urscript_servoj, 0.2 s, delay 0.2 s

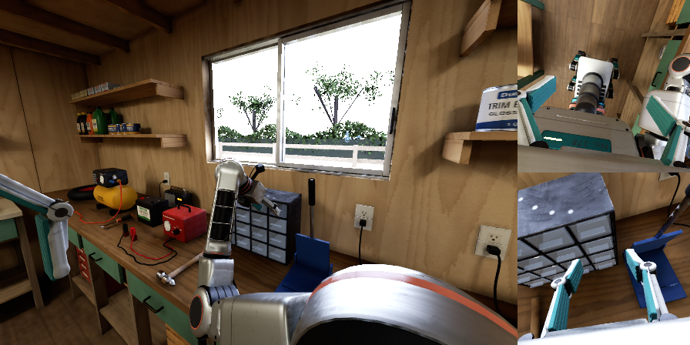R joints 60 6 31 103 61 131 -35, 446 -702 298, -7 -74 -67, -100 8 1, 75. L joints 139 5 -88 83 -85 124 -139, 341 -37 449, 0 0 -100, 0 -100 0, 144. Torso joints 345. Camera 90 -79 579, 53 -83 -19, -84 -53 0
servoj([1.0408, 0.1077, 0.5353, 1.8028, 1.0596, 2.2920, -0.6180]) # right
rq_move(122) # right
servoj([2.4324, 0.0818, -1.5329, 1.4553, -1.4777, 2.1687, -2.4289]) # left
rq_move(0) # left
set_torso([0.345])

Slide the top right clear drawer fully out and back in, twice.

servoj([0.9880, 0.1603, 0.5232, 1.8333, 1.1877, 2.2794, -0.6304]) # right
servoj([2.4332, 0.0802, -1.5338, 1.4525, -1.4777, 2.1710, -2.4319]) # left
